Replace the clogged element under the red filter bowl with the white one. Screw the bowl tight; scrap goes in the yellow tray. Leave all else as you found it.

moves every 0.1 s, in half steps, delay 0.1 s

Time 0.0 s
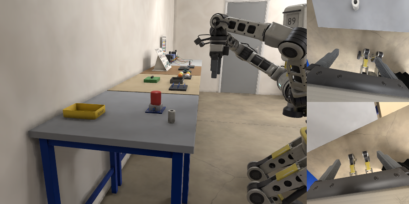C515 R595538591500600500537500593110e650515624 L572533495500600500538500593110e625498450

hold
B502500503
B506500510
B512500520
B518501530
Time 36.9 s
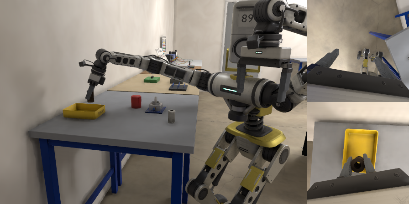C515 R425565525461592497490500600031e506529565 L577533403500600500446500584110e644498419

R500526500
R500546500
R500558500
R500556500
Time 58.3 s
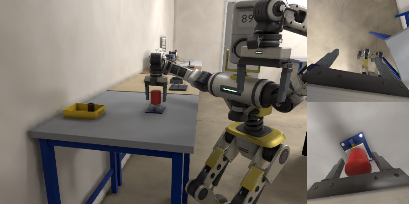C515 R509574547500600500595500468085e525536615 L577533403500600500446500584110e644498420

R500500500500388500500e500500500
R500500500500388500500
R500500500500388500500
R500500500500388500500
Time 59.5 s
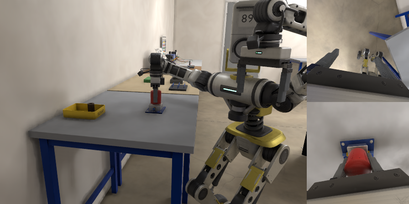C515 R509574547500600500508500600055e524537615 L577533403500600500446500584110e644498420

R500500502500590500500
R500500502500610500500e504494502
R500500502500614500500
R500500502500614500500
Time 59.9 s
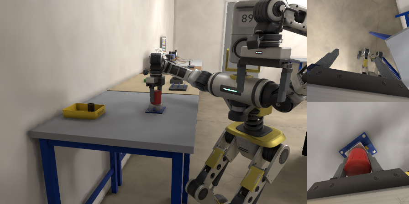C515 R509574547500600500558500582055e524537615 L577533403500600500446500584110e644498420

R500500502500614500500
R500500502500614500500e504492500
R500500502500616498500
R500500502500616498500
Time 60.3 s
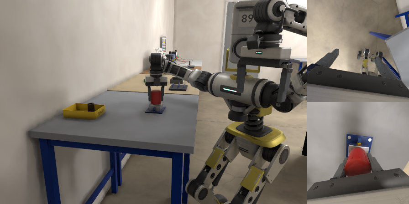C515 R509574547500600500600500503055e524536615 L577533403500600500446500584110e644498420

R500500502500614498500
R500500502500614498500
R500500502500614498500e504492502
R500500502500616498500
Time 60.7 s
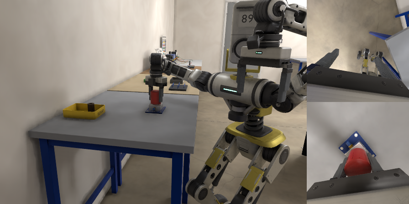C515 R509574547500600500570501429055e524536615 L577533403500600500446500584110e644498420

R500500502498616498500
R500500502498614500500
R500500502498614500500
R500500502498614500500e504496502
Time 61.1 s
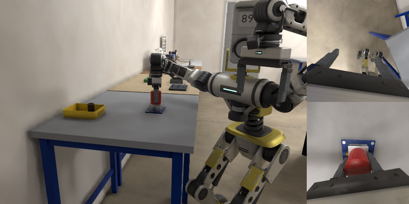C515 R509574547500600501495501400055e525535615 L577533403500600500446500584110e644498420

R500500502498616500500
R500500502498616500500
R500500502498614500500
R500500502498614500500e506496504
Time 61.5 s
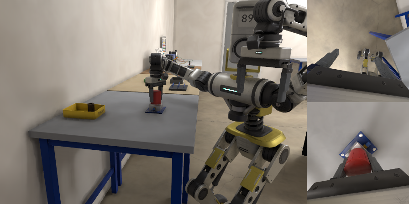C515 R509575547500600501423500436055e525534615 L577533403500600500446500584110e644498420

R500500502498608500500
R500500502498570500500
hold
hold
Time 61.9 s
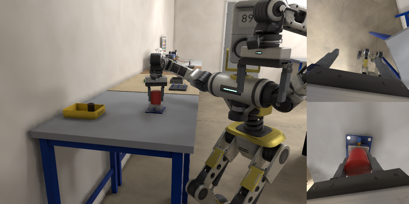C515 R509575546500600500400500491055e525533615 L577533403500600500446500584110e644498419

hold
R500500502500498500530
R500500502500488500500
R500498500498450502500
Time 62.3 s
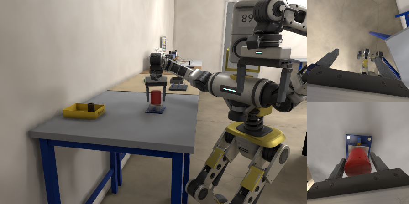C515 R509575547500600501401501490084e525533615 L577533403500600500446500584110e644498419

R500500500498412500500
R500500500500392500500
R500500500500388500500e500500500
R500500500500388500500
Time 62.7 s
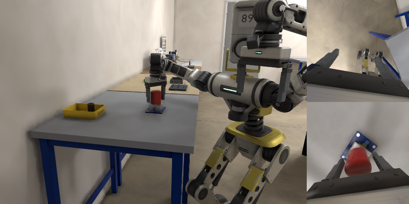C515 R509574547500600500426500432085e525534616 L577533403500600500446500584110e644498420

R500500500500388502500
R500500500500388502500
R500500500500388500500e500500500
R500500500500388500500
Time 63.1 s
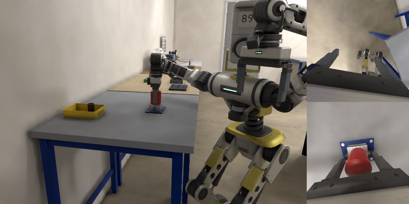C515 R509574547500600500500500400085e525535615 L577533403500600500446500584110e644498420

R500500500500388500500
R500500500500388500500
R500500500500388500500e500500500
R500500500500388500500
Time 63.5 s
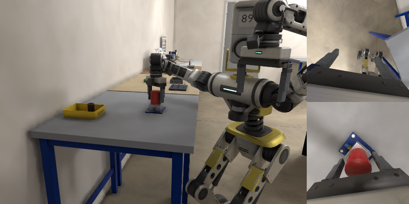C515 R509574547500600500573500432085e524536615 L577533403500600500446500584110e644498420

R500500500500388500500
R500500500500388500500
R500500500500388500500
R500500500500388500500e502498502
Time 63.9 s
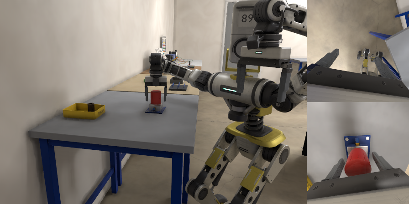C515 R509574547500600500600500498085e524536615 L577533403500600500446500584110e644498419

R500500500500388500500
R500500500500388500500
R500500500500388500500
R500500500500388500500
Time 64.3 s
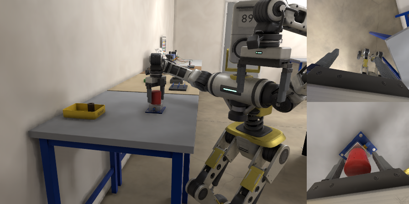C515 R509575547500600500562500579085e524537615 L577533403500600500446500584110e644498420

R500500500500396500460e502498502
R500500500500436500460
R500500500500480500467
R500500502500502500500
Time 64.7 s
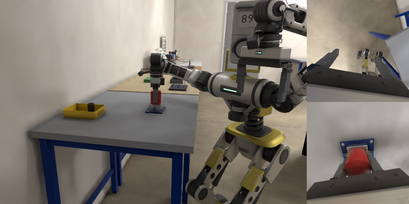C515 R509574546500600500507500600055e524537615 L577533403500600500446500584110e644498420

R500500502500514500500
R500500502500550500500
R500500502500590500500
R500500502500610500500
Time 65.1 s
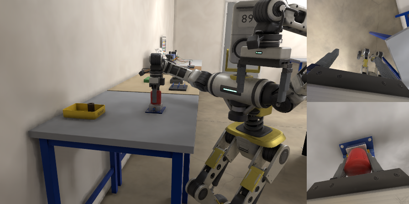C515 R509574547500600500531500595055e524537615 L577533403500600500446500584110e644498420

R500500502500614500500
R500500502500616498500e504492502
R500500502500616498500
R500500502500614498500
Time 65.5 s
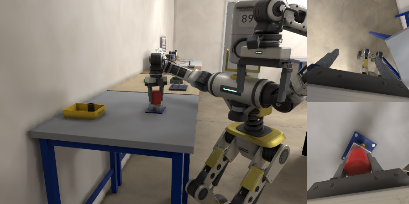C515 R509575547500600500591500542055e524537615 L577533403500600500446500584110e644498420

R500500502500614498500
R500500502500614498500
R500500502500616500500e504496504
R500500502498616500500
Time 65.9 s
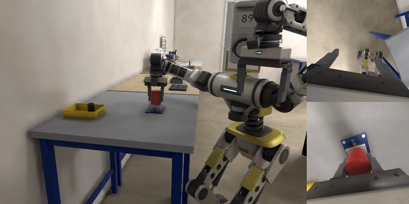C515 R509575547500600500592501462055e524536615 L577533403500600500446500584110e644498420

R500500502498614500500
R500500502498614500500
R500500502498616500500e504496502
R500500502498616500500
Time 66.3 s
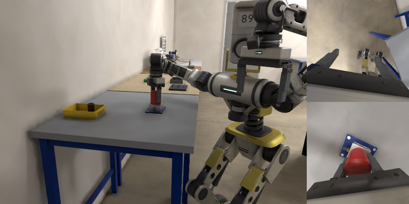C515 R509575547500600501544501410055e524536615 L577533403500600500446500584110e644498420

R500500502498614500500
R500500502498614500500
R500500502498616500500e506494502
R500500502498616500500
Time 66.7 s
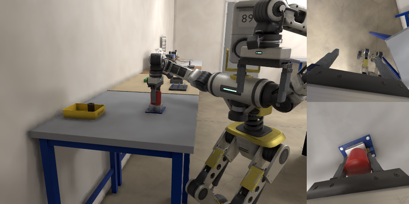C515 R509575547500600501464501407055e525535615 L577533403500600500446500584110e644498420

R500500502498614500500
R500500502500614500500
R500500502500608500500
R500500502500570500500
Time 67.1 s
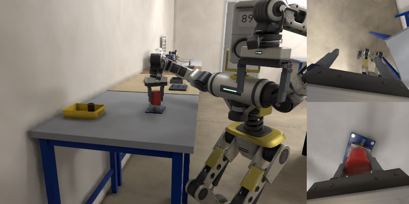C515 R509575547500600500404500473055e525534615 L577533403500600500446500584110e644498420

hold
hold
hold
R500500502500498500530
R500500502500488500500
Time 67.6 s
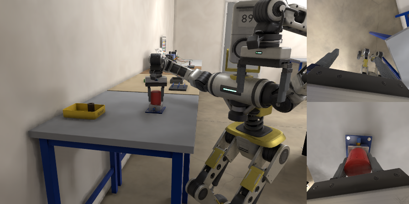C515 R509575547500600500400500493055e525534615 L577533403500600500446500584110e644498420

R500500502500452502500e504496502
R500500500500412502500
R500498500500392500500
R500500500500388500500
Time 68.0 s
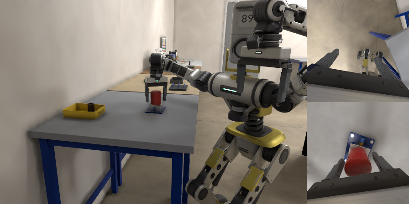C515 R509575547499600500409500459085e525534616 L577533403500600500446500584110e644498420

R500500500500388500500
R500500500500388500500e500500500
R500500500500388500500
R500500500500388500500
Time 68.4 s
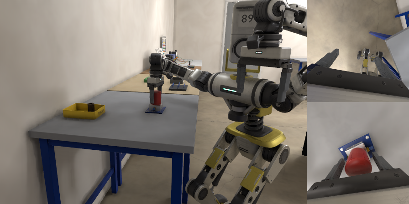C515 R509575547500600500468500405085e525535616 L577533403500600500446500584110e644498420

R500500500500388500500
R500500500500388500500e500500500
R500500500500388500500
R500500500500388500500
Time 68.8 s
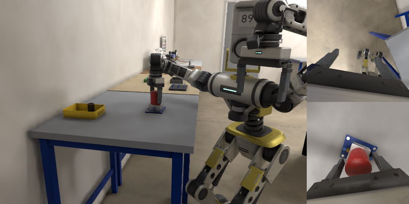C515 R509575547500600500548500412085e525535615 L577533403500600500446500584110e644498420

R500500500500388500500
R500500500500388500500
R500500500500388500500e502500504
R500500500498388500500
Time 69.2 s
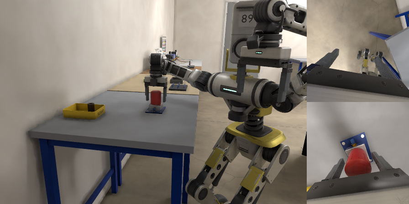C515 R509575547500600500597500476085e524537615 L577533403500600500446500584110e644498420

R500500500500388500500
R500500500500388500500
R500500500500388500500e500500500
R500500500500388500500
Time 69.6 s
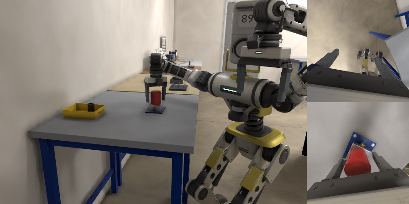C515 R509575547500600500583500555085e524537615 L577533403500600500446500584110e644498420

R500500500500388500500
R500500500500388500500
R500500500500390500500e500500500
R500500500500396500460
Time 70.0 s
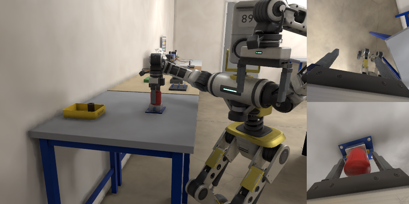C515 R509575547500600500516500599085e524538615 L577533403500600500446500584110e644498420

R500500500500436500460
R500500500500480500467
R498500502500502500500
R498500502500514500500
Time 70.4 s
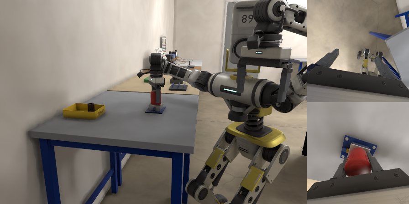C515 R509575547500600500468500595055e524538615 L577533403500600500446500584110e644498420

R500500502500550500500
R500500502500590500500
R500500502500610500500e504494502
R498500502500614500500
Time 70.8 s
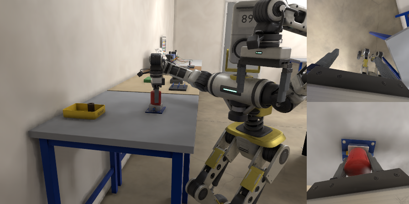C515 R509575547500600500491500600055e524538615 L577533403500600500446500584110e644498420

R500500502500614500500
R500500502500616500500
R500500502500616500500
R500500502500614500500e504492502
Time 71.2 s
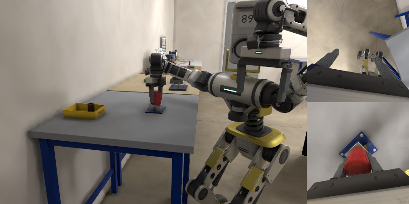C515 R509575546500600500574500567055e524537615 L577533403500600500446500584110e644498420

R500500504500614500500
R500500504500614500500
R500500502500616500500
R500500502500616500500
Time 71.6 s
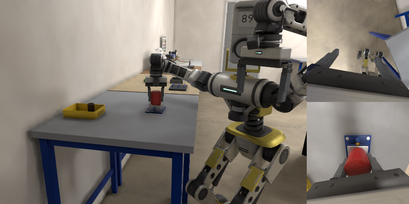C515 R509575546500600500600500491055e524536615 L577533403500600500446500584110e644498420

R500500502500614500500e504494502
R500500502500614500500
R500500502498614500500
R502500502498614500500
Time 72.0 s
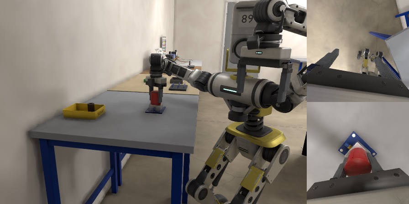C515 R509575546500600500560501420055e524535615 L577533403500600500446500584110e644498420

R502500502498614500500e506494504
R502500502498616500500
R500500502498616500500
R500500502498614500500
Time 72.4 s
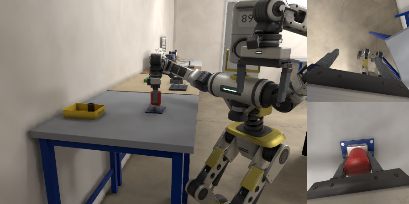C515 R509575547500600500482500402055e525534615 L577533403500600500446500584110e644498420

R500500502498614500500
R500500502498608500500e504496500
R500500502498574500500
R500500500500536500500
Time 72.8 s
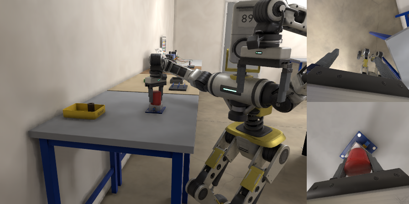C515 R509575547500600500424500435055e525534616 L577533403500600500446500584110e644498420

hold
R500500502
R500500502500512500519
hold
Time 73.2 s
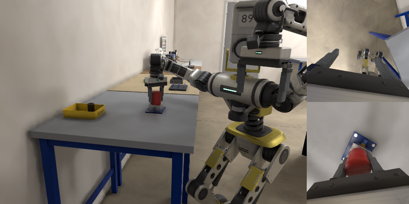C515 R509575547500600500413500451055e525534616 L577533403500600500446500584110e644498420

hold
hold
R500498500500502500536
R500484500500498500500
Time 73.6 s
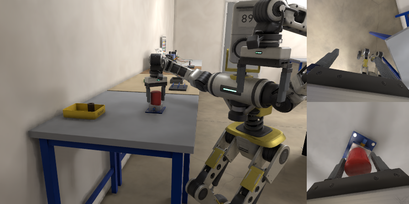C515 R509575547500600500411500455075e525534616 L577533403500600500446500584110e644498420

R500464500500496500500
R500438500500492500500
R500418496500490500500
R503408480500488500500
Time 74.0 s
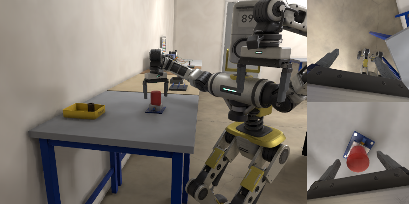C515 R509568547500600500412500452110e525531615 L577533403500600500446500584110e644498420

R509412462500488500500e497432458
R514428441500488500500
R515448429500488500500
R512468439500492500500
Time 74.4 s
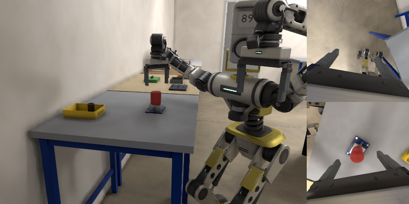C515 R511549539500600500417500445110e524518606 L577533403500600500446500584110e644498420

R509480458500494500500
R505492480
R501498492
hold
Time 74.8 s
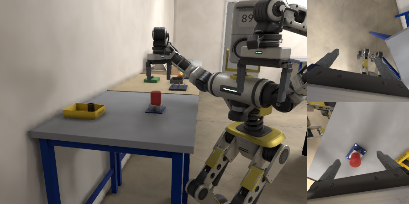C515 R513544530500600500420500440110e523511598 L577533403500600500446500584110e644498420

R500500500
hold
hold
hold
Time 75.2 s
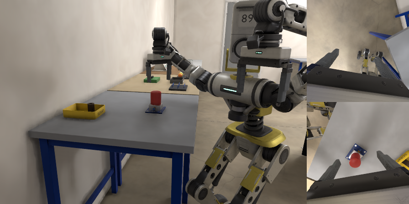C515 R513544530500600500420500440110e523511597 L577533403500600500446500584110e644498420

hold
hold
hold
hold
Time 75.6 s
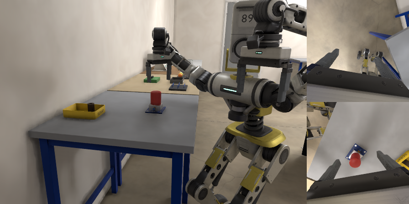C515 R513544530500600500420500440110e523511597 L577533403500600500446500584110e644498420

done
